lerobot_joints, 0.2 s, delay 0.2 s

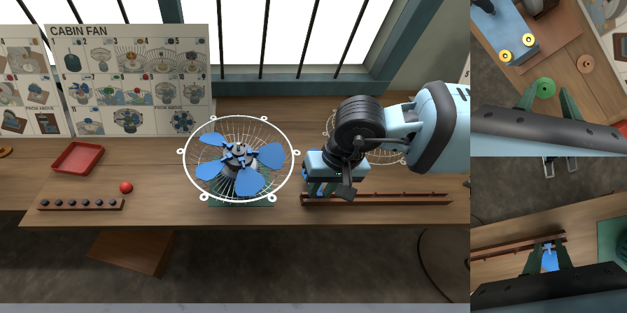R joints 120 46 -104 115 -93 79 -111, 444 -199 818, -5 0 -100, -1 100 0, 26. L joints 109 81 -86 72 82 -71 -143, 487 686 842, 18 17 -97, 69 -72 0, 44. Torso joints 368. Base. Head 0 52. Camera 203 0 1262, 62 0 -79, 0 -100 0
{"right_j1.pos": 120.5, "right_j2.pos": 45.7, "right_j3.pos": -104.1, "right_j4.pos": 115.3, "right_j5.pos": -92.8, "right_j6.pos": 78.6, "right_j7.pos": -110.8, "right_grip.pos": 24, "left_j1.pos": 108.7, "left_j2.pos": 80.6, "left_j3.pos": -86.4, "left_j4.pos": 72.0, "left_j5.pos": 82.1, "left_j6.pos": -71.0, "left_j7.pos": -143.0, "left_grip.pos": 40, "t1.pos": 368.2, "forward.pos": 0.0, "left.pos": 0.0, "turn_left.pos": 0.0, "pan.pos": 0.0, "tilt.pos": 52.0}

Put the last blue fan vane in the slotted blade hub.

{"right_j1.pos": 120.5, "right_j2.pos": 45.8, "right_j3.pos": -104.0, "right_j4.pos": 115.3, "right_j5.pos": -92.8, "right_j6.pos": 78.6, "right_j7.pos": -110.8, "right_grip.pos": 0, "left_j1.pos": 108.7, "left_j2.pos": 80.6, "left_j3.pos": -86.4, "left_j4.pos": 72.0, "left_j5.pos": 82.1, "left_j6.pos": -70.9, "left_j7.pos": -143.0, "left_grip.pos": 40, "t1.pos": 368.2, "forward.pos": -0.1, "left.pos": -0.1, "turn_left.pos": 0.0, "pan.pos": 0.0, "tilt.pos": 52.0}
